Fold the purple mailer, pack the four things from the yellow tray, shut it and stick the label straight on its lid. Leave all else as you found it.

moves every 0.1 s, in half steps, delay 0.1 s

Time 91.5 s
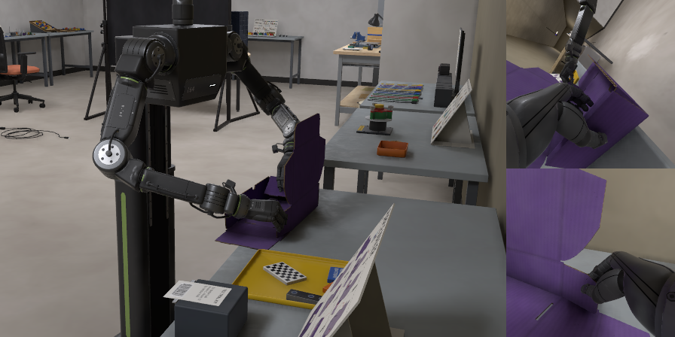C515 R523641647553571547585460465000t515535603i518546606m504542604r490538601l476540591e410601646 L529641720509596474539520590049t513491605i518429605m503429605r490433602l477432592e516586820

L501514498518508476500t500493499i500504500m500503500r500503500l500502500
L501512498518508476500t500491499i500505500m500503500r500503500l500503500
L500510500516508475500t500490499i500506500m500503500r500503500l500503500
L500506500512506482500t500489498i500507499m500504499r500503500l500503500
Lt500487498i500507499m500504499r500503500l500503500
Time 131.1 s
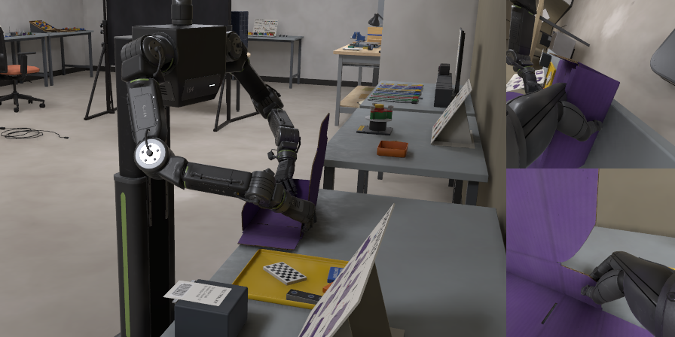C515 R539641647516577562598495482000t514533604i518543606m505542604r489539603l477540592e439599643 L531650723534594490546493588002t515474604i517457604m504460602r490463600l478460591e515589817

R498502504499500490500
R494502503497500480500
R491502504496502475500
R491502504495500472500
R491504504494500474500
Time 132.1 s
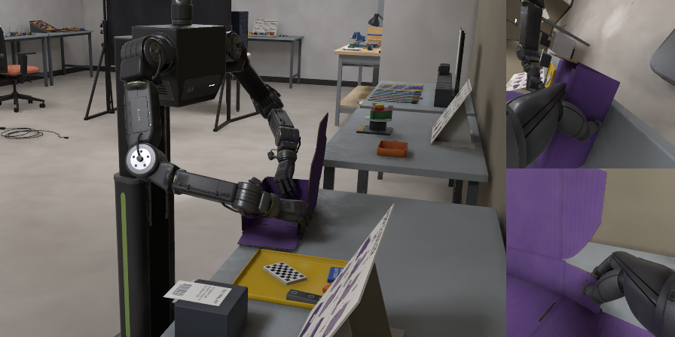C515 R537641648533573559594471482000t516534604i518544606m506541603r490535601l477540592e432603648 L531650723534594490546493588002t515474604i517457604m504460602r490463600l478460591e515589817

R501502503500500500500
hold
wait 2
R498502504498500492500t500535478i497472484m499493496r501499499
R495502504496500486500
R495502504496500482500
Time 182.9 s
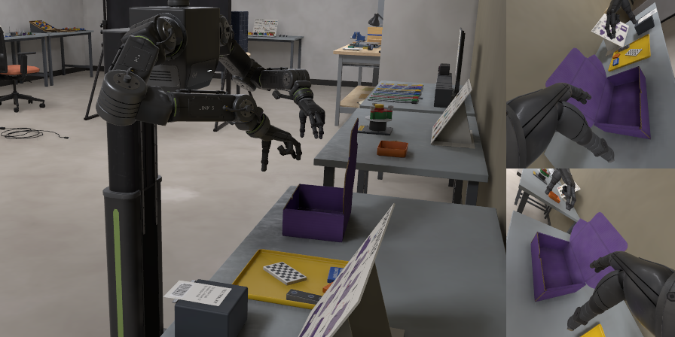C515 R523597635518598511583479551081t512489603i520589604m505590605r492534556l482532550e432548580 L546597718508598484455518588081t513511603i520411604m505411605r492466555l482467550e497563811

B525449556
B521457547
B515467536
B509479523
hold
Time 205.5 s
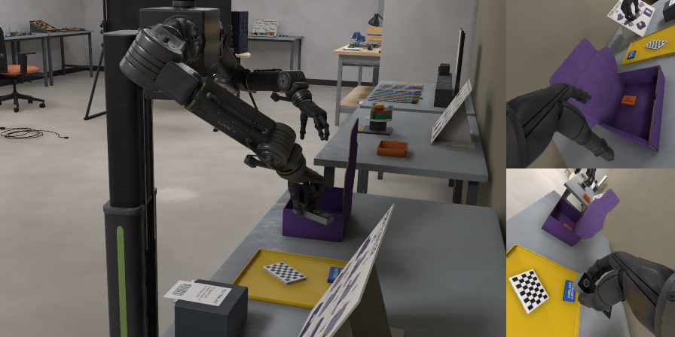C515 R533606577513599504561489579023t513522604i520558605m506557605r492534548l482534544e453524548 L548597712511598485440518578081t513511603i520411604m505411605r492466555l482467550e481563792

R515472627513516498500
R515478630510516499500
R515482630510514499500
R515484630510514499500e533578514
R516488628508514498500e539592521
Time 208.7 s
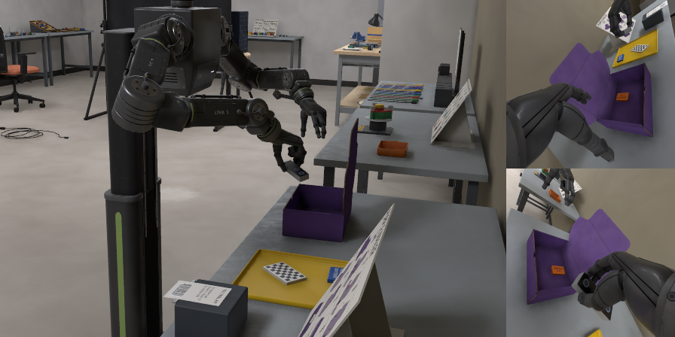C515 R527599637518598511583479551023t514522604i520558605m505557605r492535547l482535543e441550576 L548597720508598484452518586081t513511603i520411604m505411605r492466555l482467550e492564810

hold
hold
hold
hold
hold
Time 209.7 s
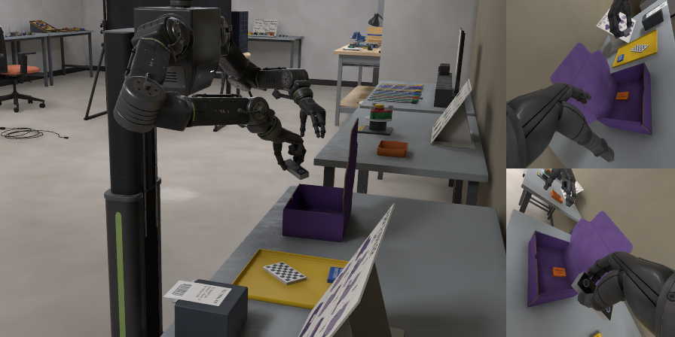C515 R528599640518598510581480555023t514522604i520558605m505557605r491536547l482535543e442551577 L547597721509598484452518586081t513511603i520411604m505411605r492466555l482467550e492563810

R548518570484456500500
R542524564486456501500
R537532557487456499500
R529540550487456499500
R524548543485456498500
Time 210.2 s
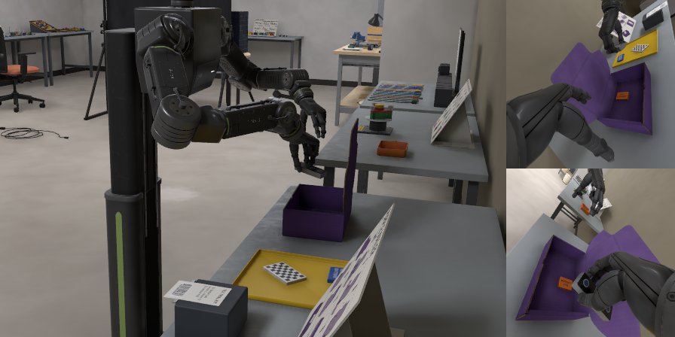C515 R538605653514599505560488579023t514522604i520558605m505557605r491536547l482535543e460562584 L548597721508598484452518586081t513511603i520411604m505411605r492466555l482467550e492563810

R518558533484456500500
R516566525486456501500
R516580516486458501500
R518592510488464500500
R525606500491476500500
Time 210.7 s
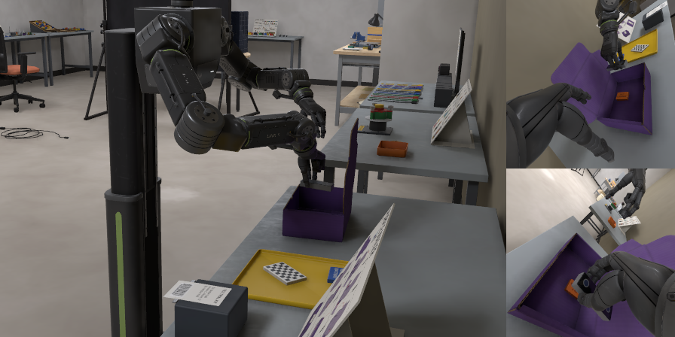C515 R542619659513599498532497595023t514522604i520558605m505557605r491536547l482535543e472566592 L548597721509598484452518586081t513511603i520411604m505411605r492466555l482467550e492563810

R532614495496486500500t500517495m500492497
R534616492
R527612492
R515594494
R505572496
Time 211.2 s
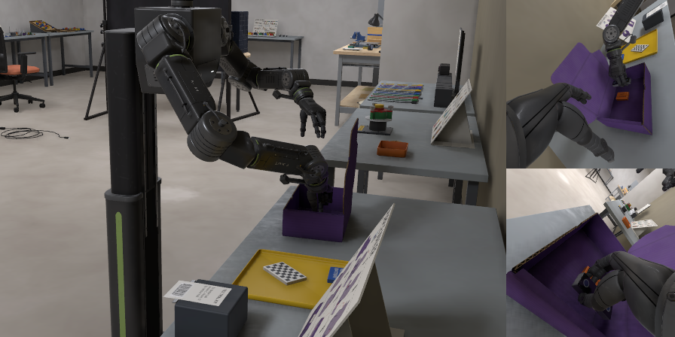C515 R549643658512599497523500597023t513522604i520558605m505557605r491536547l482535543e478574604 L548597721508598484452518586081t513511603i520411604m505411605r492466555l482467550e492563810

R498544499499502497500
hold
hold
hold
hold
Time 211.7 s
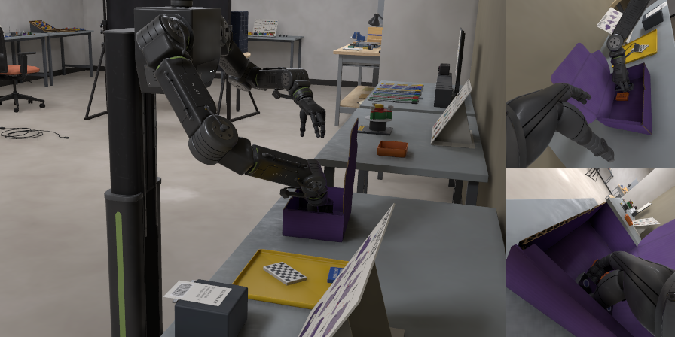C515 R549650658513599497524499597023t512522604i520557605m505557605r491536547l482535543e479577608 L547597721509598484452518586081t513511603i520411604m505411605r492466555l482467550e492563810

hold
hold
hold
L497498496
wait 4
R498498499500500500500
hold
hold
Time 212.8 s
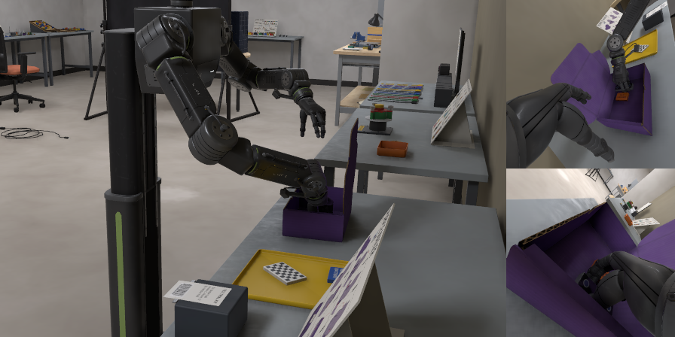C515 R549650658513599497524499597023t513522604i520557605m505557605r491536547l482535543e479577608 L547597721509598484452518586081t513511603i520411604m505411605r492466555l482467550e492563810

hold
Rt501510498i500495499m499495499
Rt500502500i500499500m500499500
Rt500499500i500501500m500501500
Rt500499500i500502500m500501500
Rt500498500i500502500m500502500
Rt500498500i500503500m500503500
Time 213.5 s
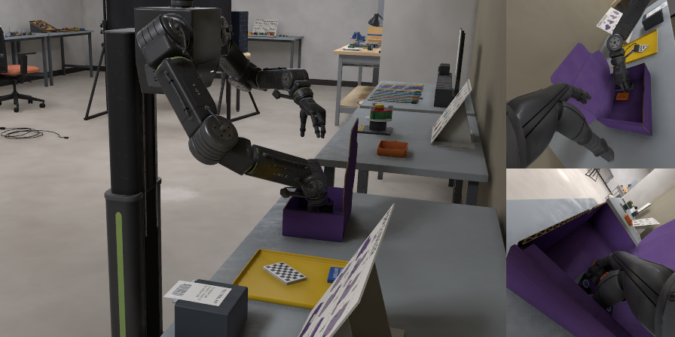C515 R550650658513599497524500597027t512520605i520559605m505559605r491536547l482535543e479577608 L547597721508598484452518586081t513511603i520411604m505411605r492466555l482467550e492563810

Rt500495500i500505500m500506500r500500501l500500501
Rr500499503l500499503
Rr500498506l501498504
Rm500501500r500499504l501499504
R497486501l500500503
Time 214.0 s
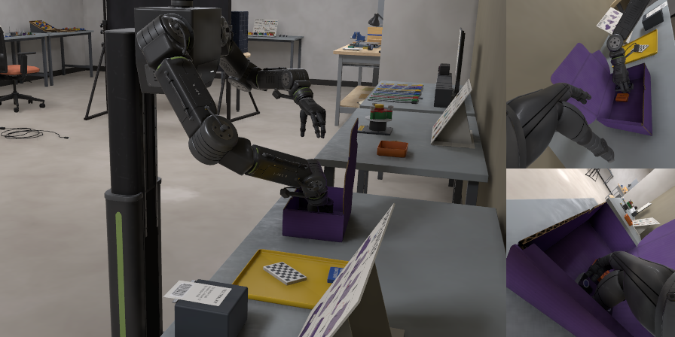C515 R549650658513599497524499597037t512515605i520564605m505564605r491535550l482534545e479577608 L547597721508598484452518586081t513511603i520411604m505411605r492466555l482467550e492563810

R496454500r500500502l500500502
R488418500
R475390504l500500501
R464376507500502500500r500500502l500500501
R459370507503510499500
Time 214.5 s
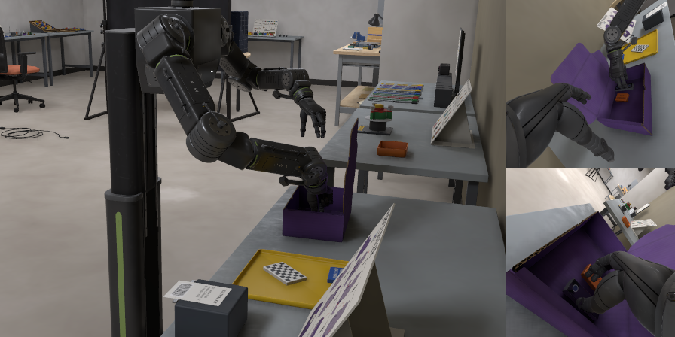C515 R548639659514599497524500597037t512515605i520565605m505565605r491534553l482533549e477574603 L548597721508598484452518586081t513511603i520411604m505411605r492466555l482467550e492563810

R462374502506520501500
R471388495511530501500r500500501l501500501
R477404487515538502500
R479418477516544500500
R476430469516546500500
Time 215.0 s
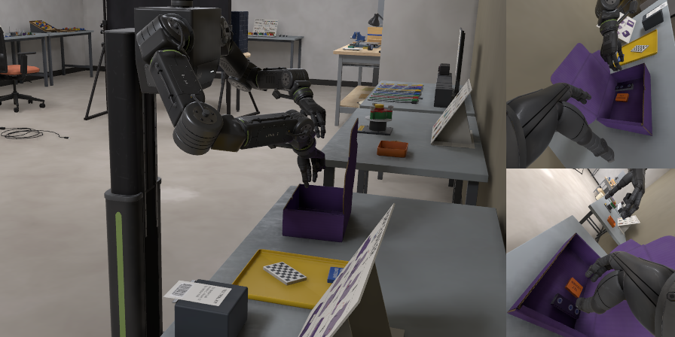C515 R541614659514599499538496592038t512515605i520565605m505565605r491534555l482533550e470567592 L547597721508598484452518586081t513511603i520411604m505411605r492466555l482467550e492563810

R469440460517548498500
R463448452517548498500
R457458442516548500500
R451468432516546500500
R446478424516546500500
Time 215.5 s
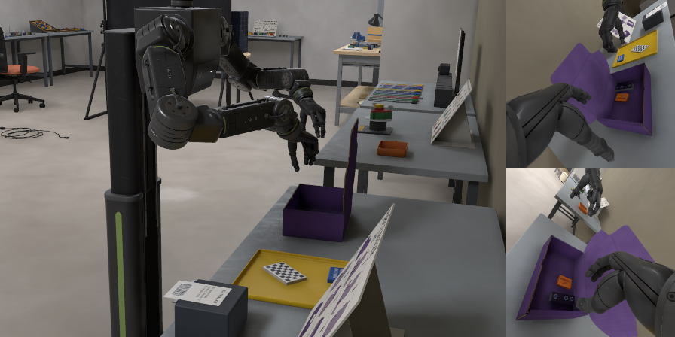C515 R535602650515599506567485573038t512515605i520565605m505565605r491534555l482533550e456561583 L547597721508598484452518586081t513511603i520411604m505411605r492466555l482467550e492563810

R447486430514540499500
R464492453510526499500
R482496479504512500500
R496498495502504501500 L499500502
hold
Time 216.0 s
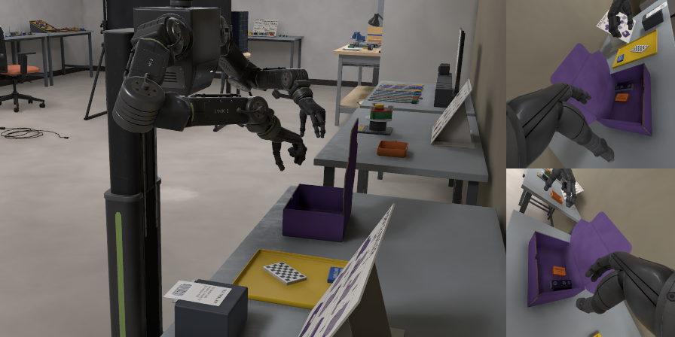C515 R527599639518598511582479552038t512514605i520565605m505565605r491534555l482533550e441551577 L547597721509598484452518586081t513511603i520411604m505411605r492466555l482467550e492563810

hold
hold
hold
hold
R496498500 L496498503
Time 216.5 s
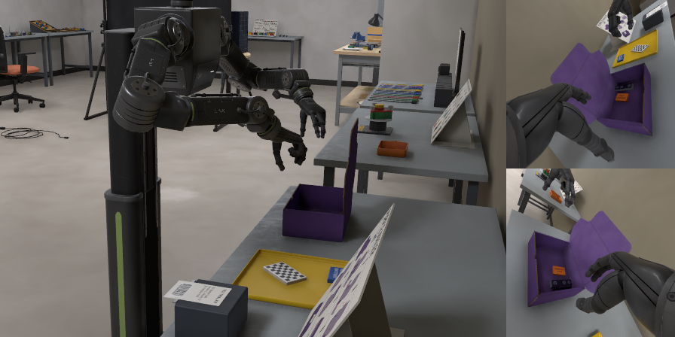C515 R527599638518598511583479552038t512514605i520565605m505565605r491534555l482533550e441551577 L547597721509598484452518586081t513511603i520411604m505411605r492466555l482467550e492563810

hold
hold
hold
R495502456497500501500t500498500i500501500m500501500
R494506412494500503500t500493500i500507500m500507500
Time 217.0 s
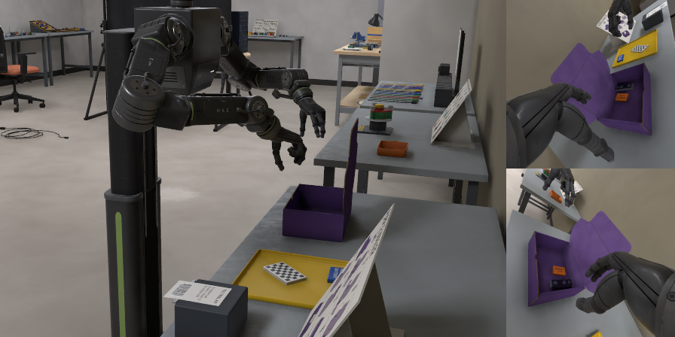C515 R527598638518598511583479552038t512514605i520565605m505565605r491534555l482533550e441551576 L547597721509598484452518586081t513511603i520411604m505411605r492466555l482467550e492563810

R492510374491502504500t500487500i500512500m500512500
R492514365491502504500t500483500i500516500m500516500
R492522365489502503500t500486500i500513500m500514500
R493532368488502505500
R493548375485502506500
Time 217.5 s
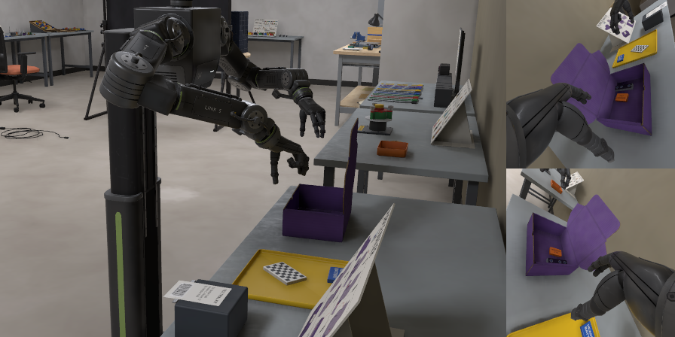C515 R525601616515599505584484553071t512497605i520581606m505581605r491534555l482533550e436537573 L547597721509598484452518586081t513511603i520411604m505411605r492466555l482467550e492563810

R492562382484502507500i500501500m500501500
R493582398484502507500
R495598415483502506500
R495616438483502506500
R494620460483500506500
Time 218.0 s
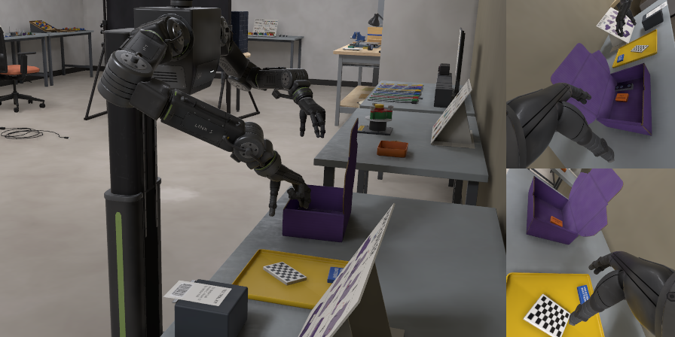C515 R524615591510599496585493552077t512495605i520584605m505584605r491534555l482533550e436539573 L547597721509598484452518586081t513511603i520411604m505411605r492466555l482467550e492563810

R495588481488500505500
R497548494
hold
hold
hold
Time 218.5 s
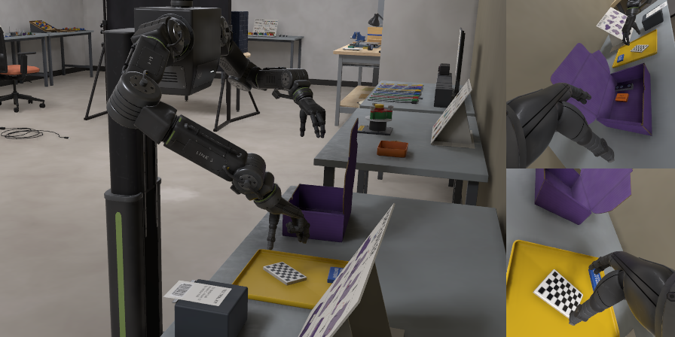C515 R524632586507599489585500553077t512495605i520584605m505584605r491534555l482533550e439549576 L547597721508598484452518586081t513511603i520411604m505411605r492466555l482467550e492563810

hold
hold
hold
R501498503 L499500502
hold
R501498503
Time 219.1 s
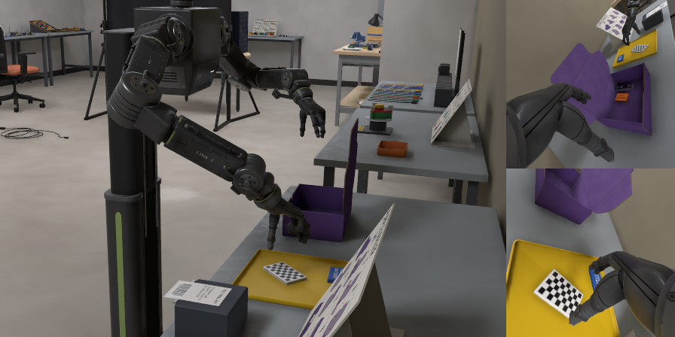C515 R524632586507599488585500553077t512495605i520584605m505584605r491534555l482533550e439549576 L547597721509598484452518586081t513511603i520411604m505411605r492466555l482467550e492563810

L499500502
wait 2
R499532502500498500500
R501564503500496500500e520542518
R501586503
R500582500
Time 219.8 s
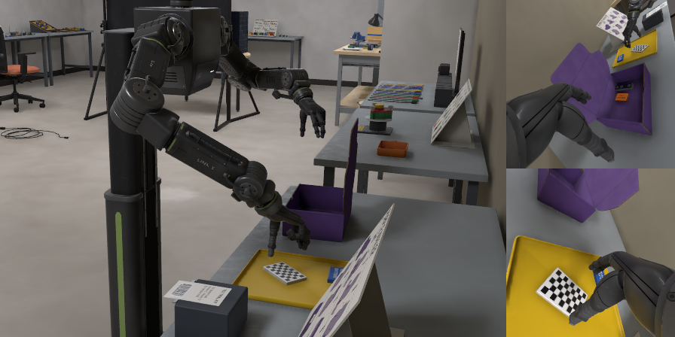C515 R524638586507599489584500554077t512495605i520584605m505584605r491534555l482533550e440552577 L547597721509598484452518586081t513511603i520411604m505411605r492466555l482467550e492563810

R500566500
R497550501
R497528501
R497514501
hold
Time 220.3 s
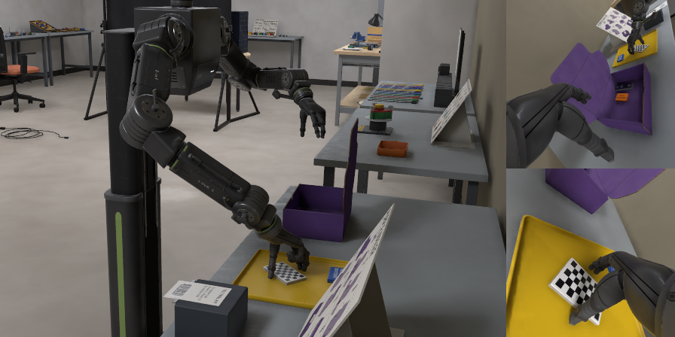C515 R524650586507599489584500554077t512495605i520584605m505584605r491534555l482533550e444562582 L547597721509598484452518586081t513511603i520411604m505411605r492466555l482467550e492563810

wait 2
Rt500504500i500495500m500495500
hold
R497500501
Rt500503500i500494501m500495500
Rt500503500i500494501m500495500
Rt500503500i500494500m500495500
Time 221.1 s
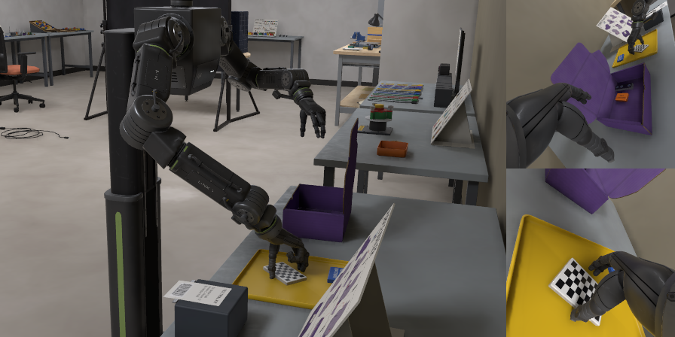C515 R525650586508599489584500554069t512499605i520582605m505579605r491534555l482533550e444562582 L547597721508598484452518586081t513511603i520411604m505411605r492466555l482467550e492563810

Rt500499500m500495500
Rt500498500i500495500m500495500
Ri500493501m500495500
Rm500495500
Rt500499500m500495500
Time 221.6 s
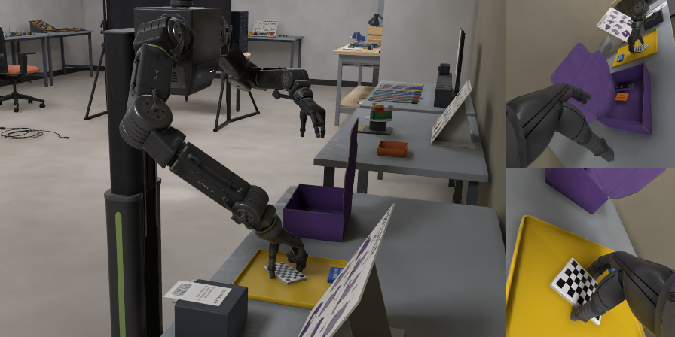C515 R525650586508599489584499554063t512499605i520577605m505570605r491534555l482533550e444562582 L547597721509598484452518586081t513511603i520411604m505411605r492466555l482467550e492563810

Ri500495500m500498500
Rm500501500 L498498499
Rt501499500
Ri500495500
Ri500494500
hold
Ri500494501
Ri500494501
Ri500494500
Ri500496500
Ri500496500
Ri500495500
hold
hold
hold
Ri500495500
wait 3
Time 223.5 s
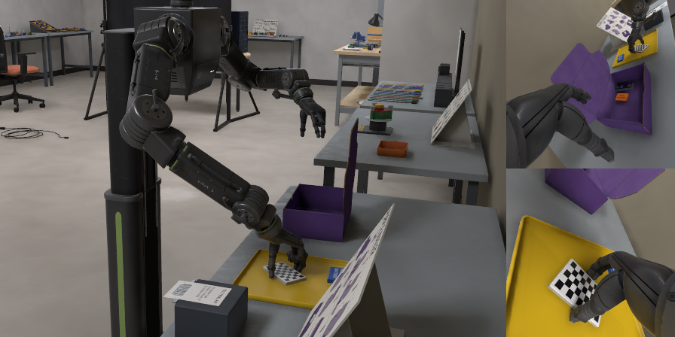C515 R525650586508599489584499554058t513498605i520569605m505568605r491534555l482533550e444562582 L547597721509598484452518586081t513511603i520411604m505411605r492466555l482467550e492563810

Ri501495500
Rt500501500i500499500m500499500
Rt500508501i500496500m500496499r500500499l500500499
Rt500515501i500493499m500492498r500500497l500500498
Rt500519501i500490499m500491498
Rm500491498l501500498
R498484499t500517500i499491499m500490498r500500498l501500498
R498450499r500500498
R500410500r500500498l500500498
R498382504r500500498l500500498
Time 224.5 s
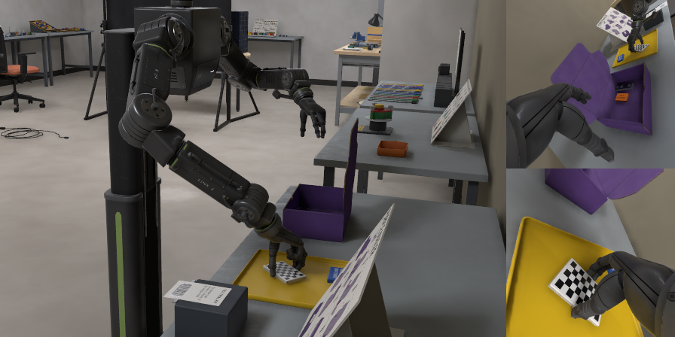C515 R524648586508599488584500554053t513501605i520567605m506567605r492534552l483533547e443560581 L548597721508598484452518586081t513511603i520411604m505411605r492466555l482467550e492563810

R499370511504498497500
R500366521508498498500t501517500r500500498l500500498
R505382544509496496500
R511410575509490496500
R520442605506484497500r500501499l500501499
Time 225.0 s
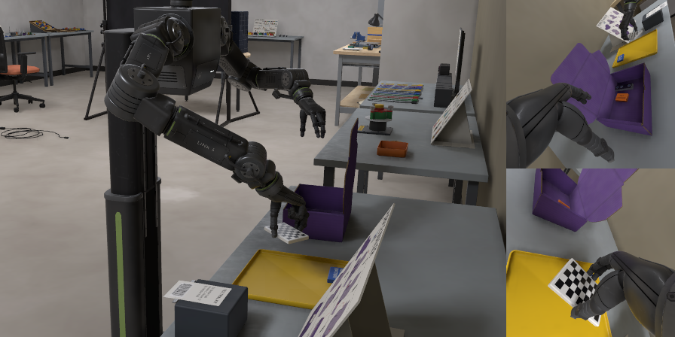C515 R525622589509599491584497555053t513501605i519567605m505567605r492534549l482533544e438543574 L547597721509598484452518586081t513511603i520411604m505411605r492466555l482467550e492563810

R525466624505480498500
R529482630503478499500
R530488633503478499500
R528492632501478498500t500517500r500501499l500501499e554556523
R527492634501478498500
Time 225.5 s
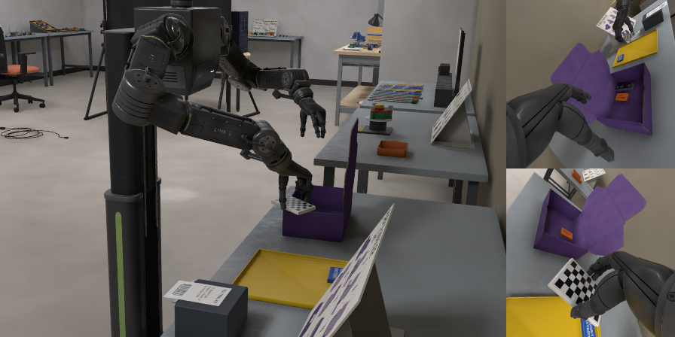C515 R530615613511599495576495565053t513501605i519567605m505567605r492535548l482534543e443549576 L548597721508598484452518586081t513511603i520411604m505411605r492466555l482467550e492563810

R528492632501478498500
R528490632501478498500
R528490632501478498500
R528490632500478500500
R528492632500478500500
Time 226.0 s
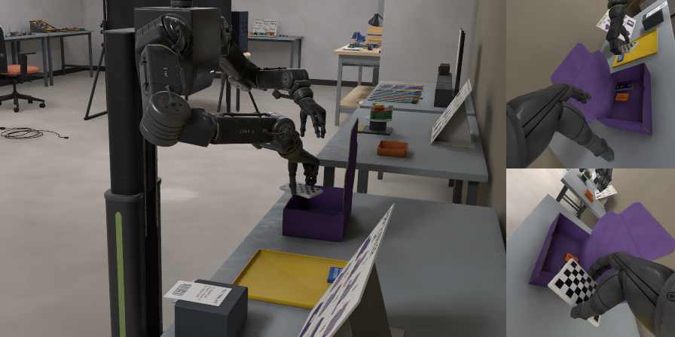C515 R537613640512599497564494576053t513501605i519567605m505567605r492535547l481535542e456561583 L547597721509598484452518586081t513511603i520411604m505411605r492466555l482467550e492563810

R528492632501478498500
R528492632501478498500
R528492632501478498500
R527500625498474499500
R525516612496470498500
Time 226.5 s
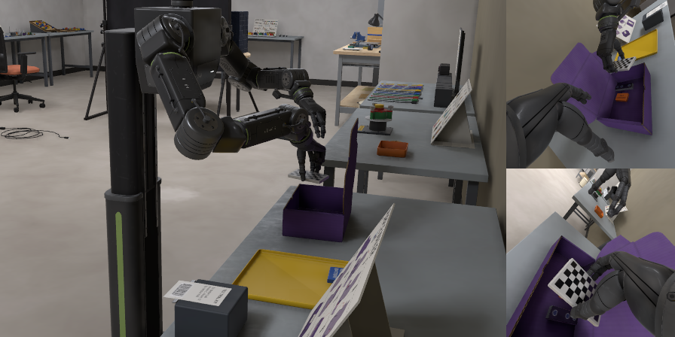C515 R543612668513599499551494586053t513501605i519567605m505567605r492535547l481535542e473571597 L548597721509598484452518586081t513511603i520411604m505411605r492466555l482467550e492563810

R521540587494464499500
R516566559491460500500
R510592531491466500500
R508612511494478499500
R504624500496488498500
